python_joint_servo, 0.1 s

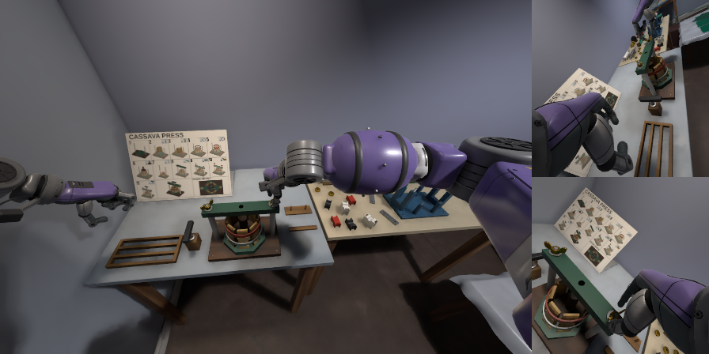R joints 96 54 -88 122 44 -72 71, 481 -151 214, 0 0 -100, 100 7 0, 15, tips 17 26 125, 15 68 126, 7 44 74, -10 41 66. L joints 94 58 -81 76 112 -58 -52, 551 282 203, 0 0 -100, -50 87 0, 21, tips 17 -22 106, 17 -72 108, 6 -44 74, -10 -40 66. Torso joints 485. Base. Camera 138 -25 606, 73 -22 -65, -29 -96 0
right.servo_j([1.679, 0.950, -1.542, 2.138, 0.775, -1.258, 1.240])
right.gripper.move(0.015)
right.move_thumb(0.017, 0.026, 0.125)
right.move_index(0.015, 0.068, 0.126)
right.move_middle(0.007, 0.044, 0.074)
right.move_ring(-0.010, 0.041, 0.066)
left.servo_j([1.633, 1.004, -1.411, 1.320, 1.947, -1.020, -0.905])
left.gripper.move(0.021)
left.move_thumb(0.017, -0.022, 0.106)
left.move_index(0.017, -0.072, 0.108)
left.move_middle(0.006, -0.044, 0.074)
left.move_ring(-0.010, -0.040, 0.066)
torso.move(0.485)
base.move(0.000, 0.000, 0.000)

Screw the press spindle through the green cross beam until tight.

right.servo_j([1.709, 0.910, -1.517, 2.153, 0.816, -1.306, 1.236])
right.gripper.move(0.016)
right.move_thumb(0.015, 0.025, 0.125)
right.move_index(0.015, 0.069, 0.126)
right.move_middle(0.006, 0.044, 0.074)
left.servo_j([1.633, 1.002, -1.411, 1.316, 1.946, -1.021, -0.906])
left.move_index(0.017, -0.072, 0.107)
left.move_ring(-0.010, -0.040, 0.065)
